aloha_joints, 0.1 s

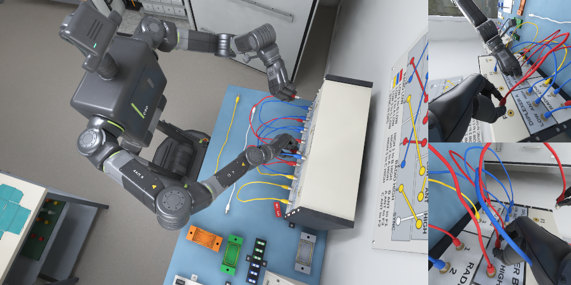R joints 95 24 -117 85 23 -14 14, 625 -2 182, 81 2 -58, -2 100 0, 2, tips 15 35 124, 16 59 125, 6 45 63, -10 43 57, -22 41 52. L joints 50 27 -20 106 59 -80 -66, 562 147 325, 76 1 -64, -1 100 0, 2, tips 13 -35 124, 16 -59 126, 6 -45 64, -10 -42 57, -21 -42 52. Torso joints 387. Base. Camera 529 -346 1150, -21 29 -93, 95 29 -12
[0.870, 0.475, -0.344, 1.849, 1.026, -1.393, -1.158, 0.02, 0.013, -0.035, 0.124, 0.016, -0.059, 0.126, 0.006, -0.045, 0.064, -0.010, -0.042, 0.057, -0.021, -0.042, 0.052, 1.651, 0.411, -2.043, 1.488, 0.395, -0.242, 0.250, 0.02, 0.015, 0.035, 0.124, 0.016, 0.059, 0.125, 0.006, 0.045, 0.063, -0.010, 0.043, 0.057, -0.022, 0.041, 0.052, 0.387, 0.000, 0.000, 0.000]

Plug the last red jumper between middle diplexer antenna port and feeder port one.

[0.870, 0.475, -0.344, 1.847, 1.027, -1.393, -1.159, 0.00, 0.014, -0.042, 0.122, 0.017, -0.053, 0.124, 0.006, -0.045, 0.064, -0.010, -0.043, 0.057, -0.021, -0.042, 0.052, 1.488, 0.466, -1.860, 1.529, 0.160, -0.353, 0.215, 0.00, 0.015, 0.042, 0.122, 0.017, 0.054, 0.123, 0.006, 0.045, 0.064, -0.010, 0.043, 0.057, -0.022, 0.041, 0.052, 0.387, 0.000, 0.000, 0.000]
